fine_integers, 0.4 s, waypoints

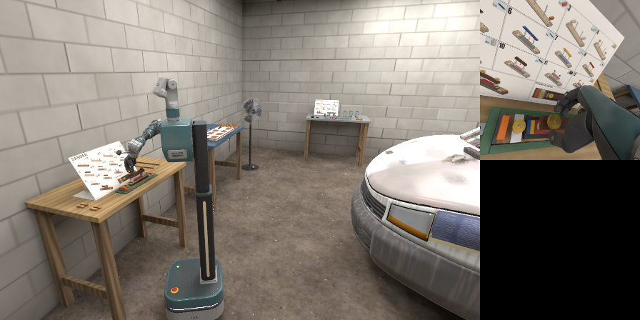R 397 -227 117, -1 0 -100, 62 -79 -1, 34, tips 15 22 124, 24 71 125, 7 71 125, -10 40 66, -22 40 58. Base. Camera -141 1486 768, -12 -94 -33, -99 12 0
39655,-22747,11677,-29634,-10271,80,3415,1455,2211,12417,2408,7113,12548,650,7139,12521,-987,4048,6560,-2155,3955,5839,0,0,0

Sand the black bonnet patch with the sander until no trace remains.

39580,-22715,15071,-29628,-10268,76,3446,1444,2140,12417,2410,7106,12550,650,7194,12549,-988,4045,6596,-2121,3907,5925,0,-4,0
